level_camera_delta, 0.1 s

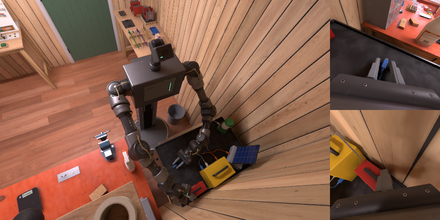R 301 1167 -11, 74 64 -18, -24 0 -97, 0. L 202 1265 203, -63 53 -57, -67 0 74, 28. Base. Camera 1280, 8 88 47, 100 -9 0

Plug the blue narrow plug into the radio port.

R500501500 L500502501501500499501 B500500500
